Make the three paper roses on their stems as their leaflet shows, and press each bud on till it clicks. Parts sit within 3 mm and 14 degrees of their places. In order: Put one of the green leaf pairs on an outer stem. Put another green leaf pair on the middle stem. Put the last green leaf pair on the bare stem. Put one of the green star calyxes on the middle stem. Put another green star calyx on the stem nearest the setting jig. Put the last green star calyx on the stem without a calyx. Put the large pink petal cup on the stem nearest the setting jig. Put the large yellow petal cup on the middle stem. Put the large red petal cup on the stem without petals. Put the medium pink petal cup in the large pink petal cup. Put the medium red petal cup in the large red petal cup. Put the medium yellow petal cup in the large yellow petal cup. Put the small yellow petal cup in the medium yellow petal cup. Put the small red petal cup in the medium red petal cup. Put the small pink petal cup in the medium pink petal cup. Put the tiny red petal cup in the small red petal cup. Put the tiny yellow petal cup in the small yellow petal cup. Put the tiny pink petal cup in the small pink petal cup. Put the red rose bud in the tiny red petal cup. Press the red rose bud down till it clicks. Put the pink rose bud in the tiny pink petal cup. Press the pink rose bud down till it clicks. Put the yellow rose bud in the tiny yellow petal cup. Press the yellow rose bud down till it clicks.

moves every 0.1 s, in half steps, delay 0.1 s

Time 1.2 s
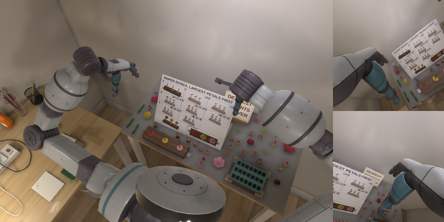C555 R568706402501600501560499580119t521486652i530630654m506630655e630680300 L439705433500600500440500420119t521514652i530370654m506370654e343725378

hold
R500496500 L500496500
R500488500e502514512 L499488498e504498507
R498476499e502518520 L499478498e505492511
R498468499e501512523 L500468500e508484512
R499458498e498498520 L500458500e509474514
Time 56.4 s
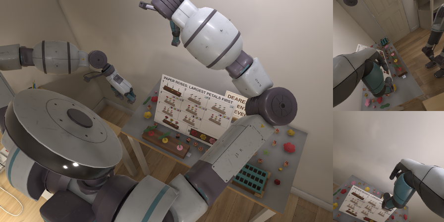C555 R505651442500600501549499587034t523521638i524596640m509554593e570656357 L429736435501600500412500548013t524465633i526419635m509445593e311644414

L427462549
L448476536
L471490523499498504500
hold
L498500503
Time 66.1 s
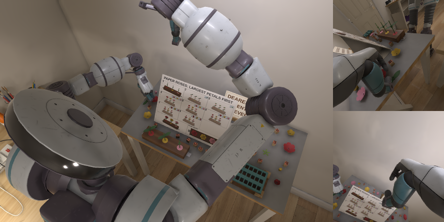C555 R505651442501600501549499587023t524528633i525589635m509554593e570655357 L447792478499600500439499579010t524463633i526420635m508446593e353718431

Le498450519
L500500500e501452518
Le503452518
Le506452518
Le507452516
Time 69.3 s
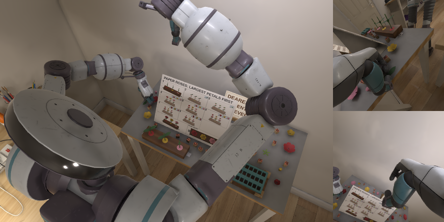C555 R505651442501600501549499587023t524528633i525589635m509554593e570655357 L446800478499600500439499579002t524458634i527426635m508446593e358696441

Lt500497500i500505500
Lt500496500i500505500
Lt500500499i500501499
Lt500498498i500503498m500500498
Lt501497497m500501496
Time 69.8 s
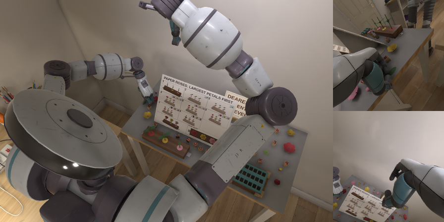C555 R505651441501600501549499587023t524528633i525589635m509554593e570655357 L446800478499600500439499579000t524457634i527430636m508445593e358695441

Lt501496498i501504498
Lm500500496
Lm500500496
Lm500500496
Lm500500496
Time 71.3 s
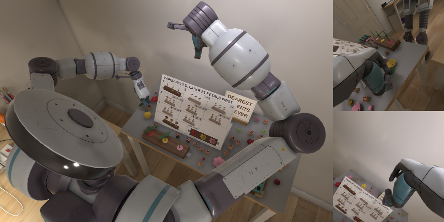C555 R526668437501600501534499594018t524531633i525585635m508554593e586662337 L443786462499600501444498582000t524457633i528430635m508445581e346687438

R580594480500470500500i500501500e542570408 L557462384497518500500
R583596482500470503500e537566409 L582464394497518500500
R585598483500470503500e530562411 L599466405497518500500
R583596482502470501500e525554415 L602464410497518500500
R580594480502470501500e519548418 L598462409498518499500
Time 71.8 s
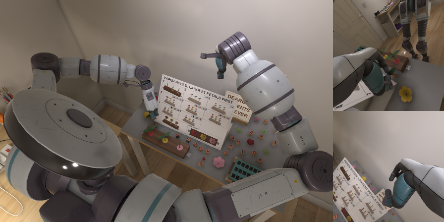C555 R547692432501600500508499600019t524530633i525586635m508554593e596679315 L461776435499600501457498590000t524457633i528430635m508445581e351683440

R579596478500470500500e513544426 L590464403498518499500
R579592481500470500500e510538433 L588464399498518499500
R581594483502472501500 L585470397498516499500
R582598481500472503500 L581476393498514499500e595498512
R582594481502470501500 L575478396498512499500e593494508
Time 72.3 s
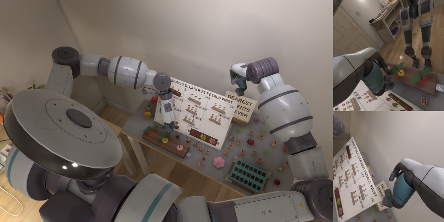C555 R567717427500600501482500598019t524530633i525586635m508554593e599690297 L485768409499600501471499596000t524457633i528430635m508445581e374681446

R581592483500470500500 L567486400498510499500e592498504
R579598481500470500500 L549502419498508499500e572510499
R579594481501470498500 L530514450e545512498
R579592481501470498500 L515518478498502499500
R578596483500472500500 L503520493
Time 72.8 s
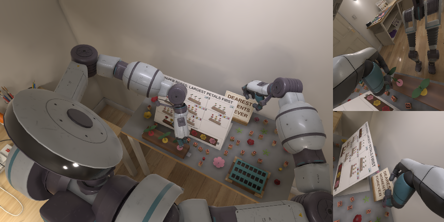C555 R588740423500600501456499590019t524530633i525586635m508554593e599698289 L498767390499600501478499598000t524457633i528430635m508445581e395681447

R577596484500474500500 L500510500
R576600482500474497500
R573604482500476497500
R569606484500476497500e486530537
R558608485498480499500e482530542
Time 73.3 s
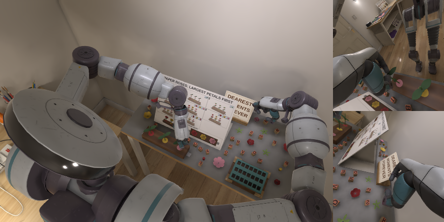C555 R608766418499600501436498577019t524530633i525586635m508554593e596708293 L499769389500600501478499598000t524457633i528430635m508445581e396683447

R546604491498484499500e481532543 L499500502
R531586494500488497500e481528536
R515564497500492497500
R504534498
R498520499
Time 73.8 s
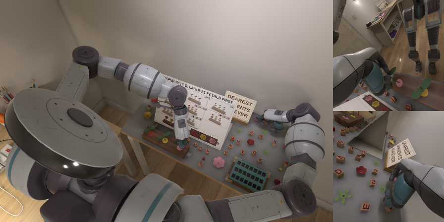C555 R617788417499600501427498568019t524530633i525586635m508554593e591715303 L499769390500600501478499598000t524457633i528430635m508445581e396683447

R498510499
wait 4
R500500500
hold
hold
L499502504500498500500
L497502507500494500500
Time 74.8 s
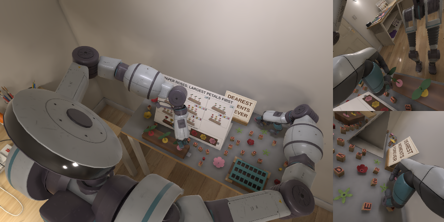C555 R616790416500600501427499569019t524530633i525586635m508554593e590716303 L498769390500600500478500598000t524457633i528430635m508445581e396683447

L495504509500494500500
L496504505
L499504502
hold
L502500501
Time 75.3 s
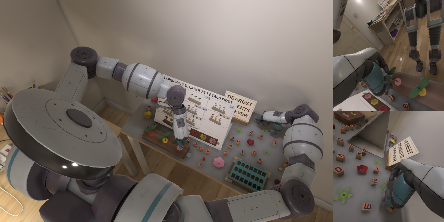C555 R616790416500600501427499569019t524530633i525586635m508554593e590716303 L498770391500600500475500597000t524457633i528430635m508445581e394683447

hold
hold
L500500500500498500500
hold
hold
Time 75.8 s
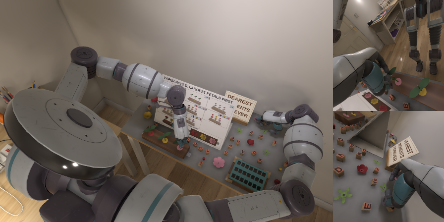C555 R616790416500600501427499569019t524530633i525586635m508554593e590716303 L498770391500600500474500597000t524457633i528430635m508445581e394684447

L498502499
L498504499
L498506499
L500506500
L500506500
L502506501
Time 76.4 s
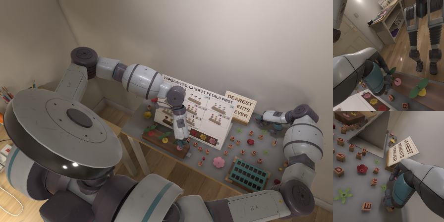C555 R616790416500600501427499569019t524530633i525586635m508554593e590716303 L497771391500600500474500597000t524457633i528430635m508445581e393684447

hold
hold
hold
L500510500
L500520500
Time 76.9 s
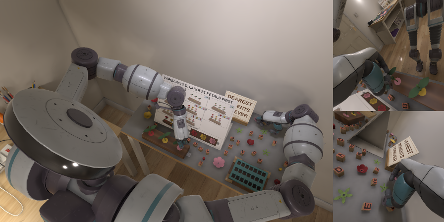C555 R616790416500600501427499569019t524530633i525586635m508554593e590716303 L498772391500600500474500597000t524457633i528430635m508445581e394685447

L500528500e504512498
L500528500e504510498
R502500501 L498526499e504510498
L498520499
R500500500
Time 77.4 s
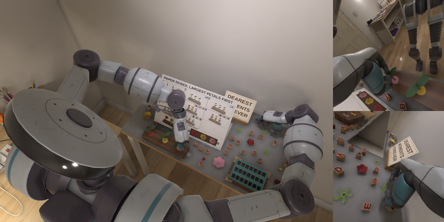C555 R617790416500600501427499569019t524530633i525586635m508554593e590716303 L497778391500600500474500597000t524457633i528430635m508445581e395688446

hold
L500500500
hold
hold
R503512505498500499500 Lt500498499i500502499
R505526509 Lt500499500i500501500
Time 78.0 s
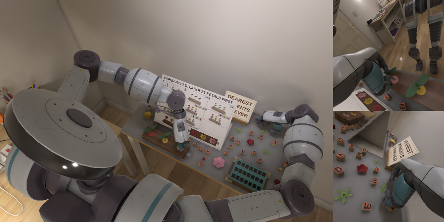C555 R617790416500600501427499569019t524530633i525586635m508554593e590716303 L498779391500600500474499597000t524457633i528430635m508445581e395688446

R502538507 Lt500501500i500499500
R500538503
R500530500 Lt500502500i500498500
R500518500 Lt500504500i499494500m500501504
Lt500506500i499492500m500500507
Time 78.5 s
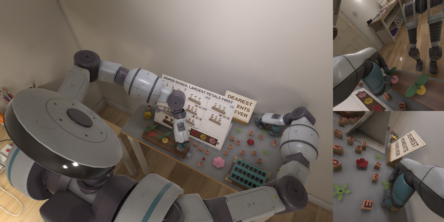C555 R617798418500600500427500569019t524530633i525586635m508554593e588719308 L498779391500600500474499597002t524459633i527429635m508445581e395688446

Lt500504500m500501509
R500502500 Lt500501500m500500507
Lm500500505
hold
R500502500
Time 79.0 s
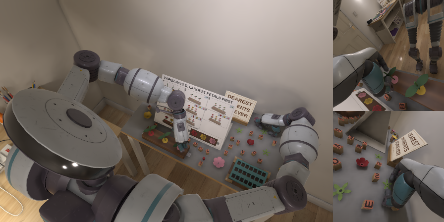C555 R617799417500600500427500569019t524530633i525586635m508554593e587720308 L497779391500600500474499597009t524463633i526421635m508446592e395688446

Rt500502500i500499500
Rt500505500i500495500
hold
Ri501495501
Rt500502500i501496501
Ri501495501
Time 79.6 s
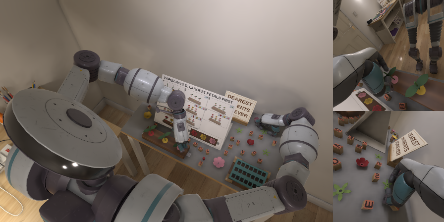C555 R617799418500600500427500569012t524535633i526580635m508554593e587720308 L497779391500600500474499597009t524463633i526421635m508446592e395688446

Rt500502500i500495500
Rt500503500i500495500
Rt500503500i500495500
R500500500t500503499i501495500
Rt500504499i501495500
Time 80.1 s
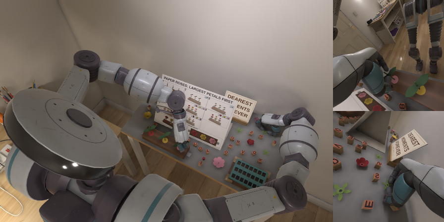C555 R617799418500600500427500569005t524539634i527573635m508554593e587720308 L497779391500600500474499597009t524463633i526421635m508446592e395688446

Rt500500499i500499499
Rt500500499m500500497
Rt500502499i500498499m500499496
hold
Rm500500496
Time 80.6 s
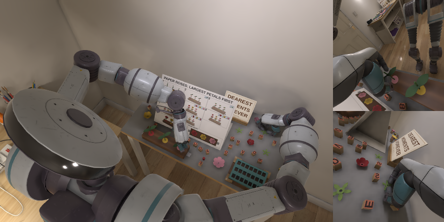C555 R617799417500600500427500569003t524539633i527571635m508554590e587720308 L498779391500600500474499597009t524463633i526421635m508446592e395688446

hold
hold
R500494500
R500484500 L500498500
R500466500 L500488500
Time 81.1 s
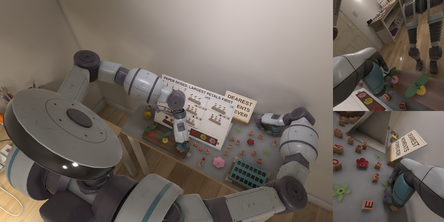C555 R617798417500600500427500569003t524540633i527571635m508554587e587720308 L498779391500600500474500597009t524463633i526421635m508446592e395688446

R498450496 L499474502
R493428489500502500500 L494456511500496500500
R486414479500504500500 L487444526500490500500e465464505
R476410466500504500500 L472442554500484500500e441460504
R467416455500504503500 L458452582500482500500e420468500
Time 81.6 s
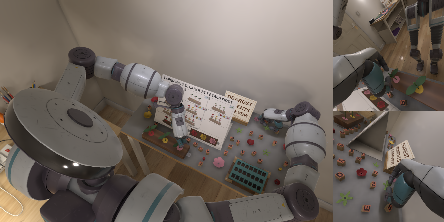C555 R615782415501600500429501570003t524540633i527571635m508554587e592715300 L496769395500600501470499595009t524462633i526421635m508446592e391684447

R451428446500506503500 L446468600500476500500e404480495
R438438440500506503500 L441482609500472500500e402486491
R423452436500506503500e515464404 L435494610499470502500e402490488
R413462438500506503500 L432500607499468502500e407494482
R400474446499508504500 L432504604500466500500e408496478
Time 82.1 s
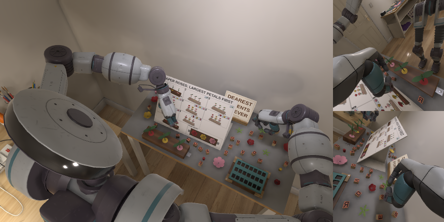C555 R600765400502600501432500573003t524540633i527571635m508554587e597706277 L481763421500600500449500586009t524462633i526421635m508446592e367678445

R391482454499508504500 L429508602502464501500e415498475
R386490470500508503500 L427510601502464501500e419496473
R383496483499506502500 L424512598502464501500e423496472
R382500500499506502500 L423514597500466500500e428498471
R382500513500508503500 L421514598500466500500e434500470
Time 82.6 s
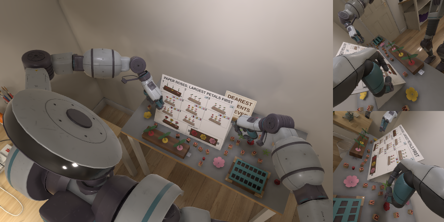C555 R572762391501600500437501578003t524540633i527571635m508554587e598700262 L462765446500600500424500565009t524462633i526421635m508446592e346678439

R379504526500508503500 L429514602502466501500e446502475
R376504534500508503500 L439512608502468501500e467502484
R372504536499508502500 L458512617502470501500e491504495
R373502534500508500500 L477510625503472500500e513506506
R371504527502508501500 L498514621503474500500e536510516
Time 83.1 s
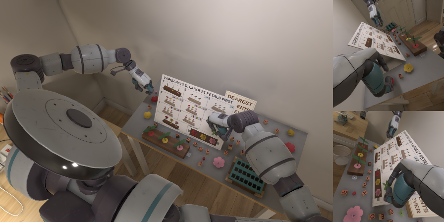C555 R540762399501600500444501583003t524540633i527571635m508554587e597706272 L446768474500600499409500541009t524463633i526421635m508446592e335678434

R369504523502508501500 L512514612502478501500e551512523
R368504517502508501500 L519514582502486501500e549512522
R368506515500508500500 L518514551503492500500e536510516
R367504509500506500500 L512506523
R368504505500506500500 L505502507
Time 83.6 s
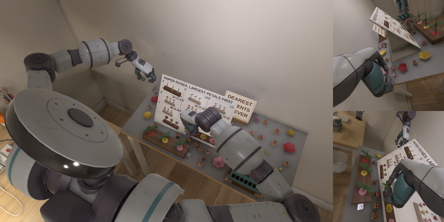C555 R507763404500600500450500587003t524540633i527571635m508554587e592719291 L449772496500600499404500528009t524462633i526421635m508446592e345682438

R378506499
R394508497501504498500
R427512498
R456514498
R481514498
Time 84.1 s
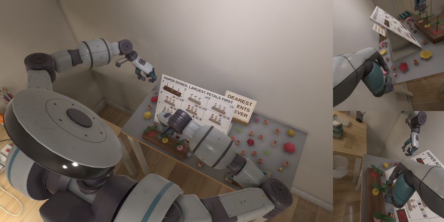C555 R481766404501600500454500589003t524540633i527571635m508554587e580732309 L449772496500600500404500528009t524462633i526421635m508446592e346682438

R494510498502500501500
R500506500
hold
hold
hold
hold
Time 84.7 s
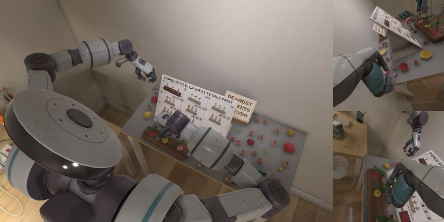C555 R479767404500600501454500589003t524540633i527571635m508554587e579734309 L449772496500600500404500528009t524462633i526421635m508446592e346682438

hold
R504504498500506500500
R505508497500512500500
R502512497500510500500
R500510500
R500510500
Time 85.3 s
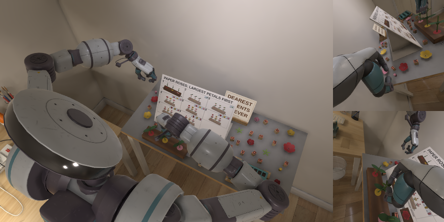C555 R480769404500600501459499591003t524540633i527571635m508554587e578736308 L449772496500600500404500528009t524463633i526421635m508446592e346682438

hold
R500504500
hold
hold
hold
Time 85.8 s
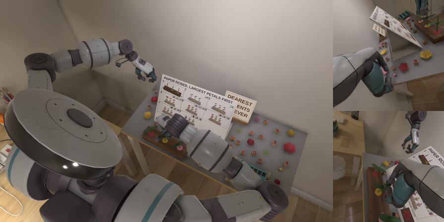C555 R480770404500600501459500591002t524540633i527571635m508554587e578737308 L449772496500600500404500528009t524463633i526421635m508446592e346682438

R500508500
R500518500
R500526500
R501526498
R501522498
R500516500
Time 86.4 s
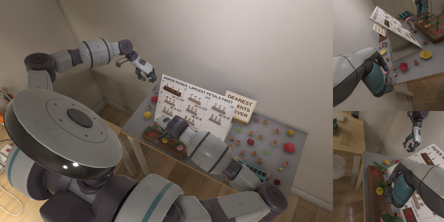C555 R480775404500600501459500591002t524540633i527571635m508554587e577738306 L449772496500600500404500528009t524463633i526421635m508446592e346682438

hold
hold
hold
hold
hold
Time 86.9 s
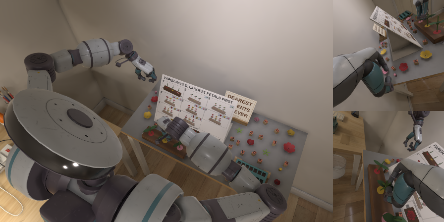C555 R480777404500600501459499591002t524540633i527571635m508554587e577739305 L449772496500600501404500528009t524462633i526421635m508446592e346682438

Rm500500499
Rt500499500i500502500m500500501
Rt500494502i499510500m500500503
Rt500491501i498515500
Rt500491501m500500503
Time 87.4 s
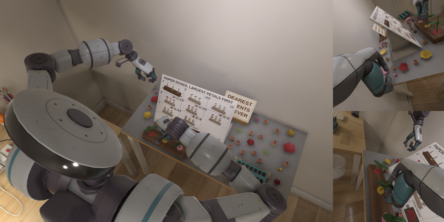C555 R480777404500600501459499591008t524537634i527577635m509554588e577739305 L449772496500600500404500528009t524463633i526421635m508446592e346682438

Rm500500504
Rt500498499
hold
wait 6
R502500501
R509500505
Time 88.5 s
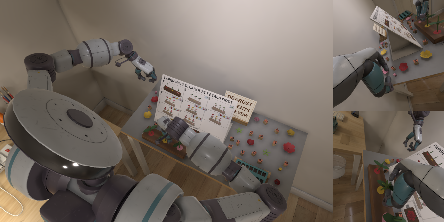C555 R480777404500600501459499591019t524530633i525586635m508554593e577739305 L449772496500600500404500528009t524463633i526421635m508446592e346682438

R516494505
R518474499
R527458488
R558460472e543452455
R591476457500498500500e556438417
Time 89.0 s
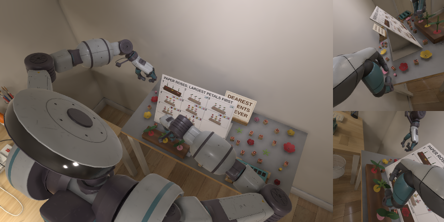C555 R485771403500600501459499591019t524530633i525586635m508554593e580736304 L449772496500600500404500528009t524462633i526421635m508446592e346682438

R614494450e557432390
R623506452499496502500
R628512459
R628516464499496502500
R629518470
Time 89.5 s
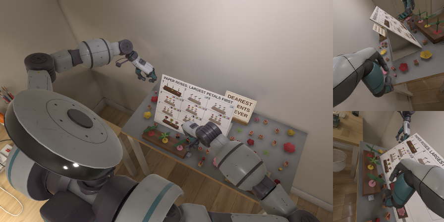C555 R515771391500600501456499590019t524530633i525586635m508554593e592719278 L449772496500600501404500528009t524462633i526421635m508446592e346682438

R629518473500496500500
R630520476500496500500
R630522478500496500500
R632522483498496499500e505456458
R631522487498496499500
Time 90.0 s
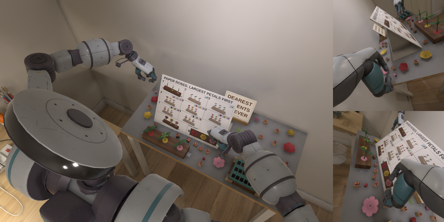C555 R548776385500600501452499588019t524530633i525586635m508554593e596705258 L449772496500600501404500528009t524462633i526421635m508446592e346682438

R633520491500496500500
R630524491500496500500
R632522495
R630522501498496499500
R630524504
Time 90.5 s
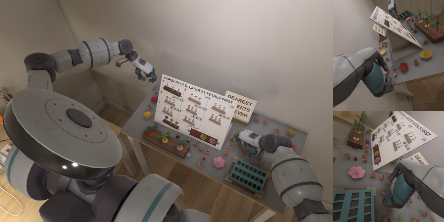C555 R581781383500600501449499586019t524530633i525586635m508554593e597700253 L449772496500600501404500528009t524463633i526421635m508446592e346681438

R627524507e502514530
R616526508500498497500e502516535
R598524512e502520540
R567522510
R536518506
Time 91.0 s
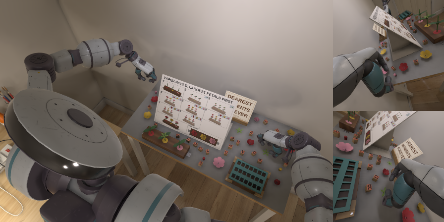C555 R611787385499600501447499585019t524530633i525586635m508554593e597704260 L449772496500600500404500528009t524462633i526421635m508446592e346682438

R513514503
R502512501
hold
hold
hold
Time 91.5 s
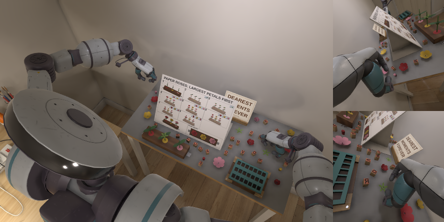C555 R613790385500600500447500585019t524530633i525586635m508554593e596707263 L449772496500600500404500528009t524463633i526421635m508446592e346682438

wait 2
R500514500500498500500
R499528502
R499538502
R499536502
R500528500
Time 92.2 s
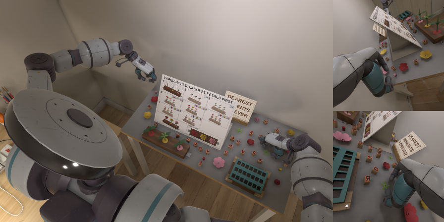C555 R613796386500600500447500585019t524530633i525586635m508554593e596709264 L449772496500600500404500528009t524463633i526421635m508446592e346682438

R498518499
R500506500
hold
hold
Rt500503500i500497500
Rt500505500i501495500
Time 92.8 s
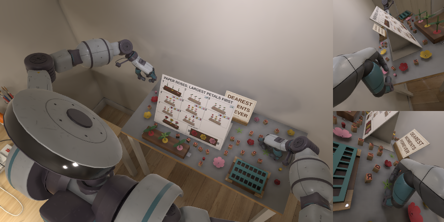C555 R613799386500600500447500585019t524530633i525586635m508554593e595711265 L449772496500600500404500528009t524463633i526421635m508446592e346682438

hold
Ri501496500
Ri500496500
Rt500501500i500496500
Rt500502500i500496501
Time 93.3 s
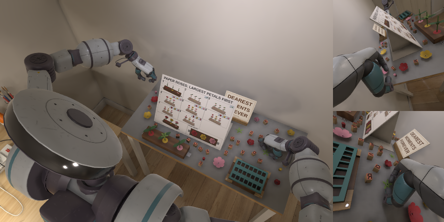C555 R613799386500600500447500585011t524535633i526579635m508554593e595711265 L449772496500600500404500528009t524463633i526421635m508446592e346682438

Rt500503500i500496501
Rt500504500i501496500
Ri501495500
Rt500504500i501495500
Rt500499500i499500500
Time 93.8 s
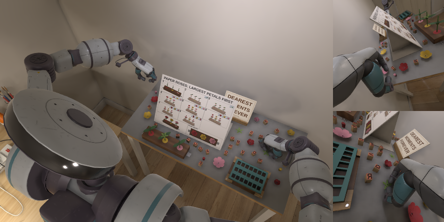C555 R613799386500600500447500585004t524539633i527573635m509554593e595711265 L449772496500600500404500528009t524462633i526421635m508446592e346682438

Rt500501499i500499499m500500499
Rm500500496
Rt500502499i500498499
Rt500502500m500500496
Rm500500497
